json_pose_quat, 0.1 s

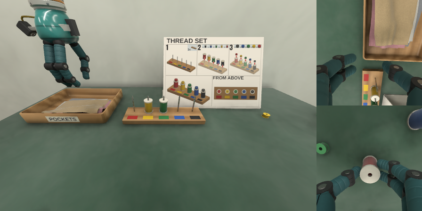R 489 -551 43, 1 0 -100, -94 33 -1, 25, tips 0 -22 145, 12 21 146, -12 20 147. L 488 252 162, 1 -1 -100, 100 4 1, 44, tips 0 31 146, 12 -30 146, -12 -30 147. Base. Head 3 32. Camera 198 5 257, 85 5 -53, 5 -100 0
{"right": {"position": [0.489, -0.551, 0.043], "rotation": [0.003, -0.577, 0.817, -0.002], "gripper": 0.025, "thumb": [0.000, -0.022, 0.145], "index": [0.012, 0.021, 0.146], "middle": [-0.012, 0.020, 0.147]}, "left": {"position": [0.488, 0.252, 0.162], "rotation": [0.006, 0.692, 0.722, -0.002], "gripper": 0.044, "thumb": [0.000, 0.031, 0.146], "index": [0.012, -0.030, 0.146], "middle": [-0.012, -0.030, 0.147]}, "base": [0.000, 0.000, 0.000], "head": [0.054, 0.560]}

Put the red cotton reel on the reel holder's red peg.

{"right": {"thumb": [0.000, -0.023, 0.145], "index": [0.012, 0.017, 0.146]}, "left": {"thumb": [0.000, 0.032, 0.146], "index": [0.012, -0.031, 0.146], "middle": [-0.012, -0.031, 0.147]}}
